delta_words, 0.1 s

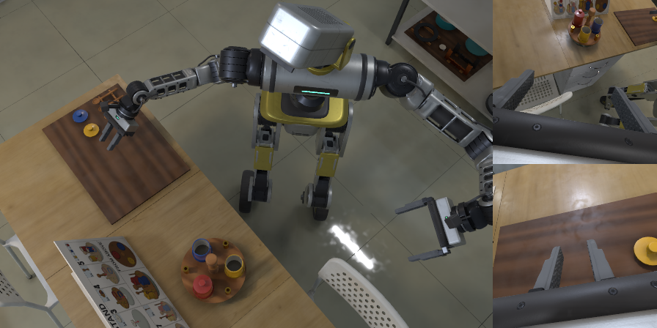R -439 1416 757, -56 65 -52, -66 2 75, 35. L 415 1131 356, -76 64 -9, -14 -4 99, 110. Base. Camera 1511, 2 90 43, 100 -2 0

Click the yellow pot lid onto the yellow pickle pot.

R left 33 down 6 away 51 cw 7 L right 0 B500500500
